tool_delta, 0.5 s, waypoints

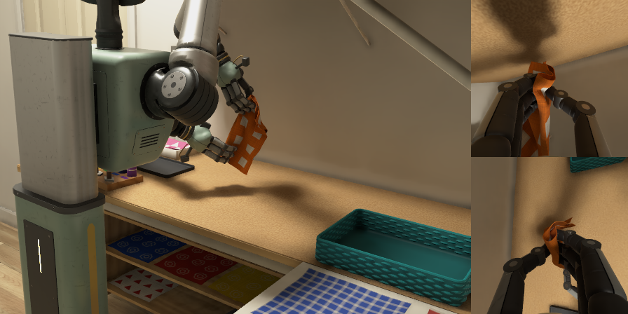R 50 310 1634, 56 82 -14, -52 22 -83, 0, tips 0 -3 141, 23 13 147, 0 12 149, -23 14 147. L -12 467 1657, 82 48 31, -25 -19 95, 0, tips 0 3 141, 23 -12 146, 0 -13 150, -23 -13 147. Base. Camera 1373, 1 28 96, 100 -3 0

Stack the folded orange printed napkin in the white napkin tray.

R466494532507470510500t500504498i500499500m500493498r500499500 L513581473517538549500t500496499i500500500m500506498r500500500 B500500500
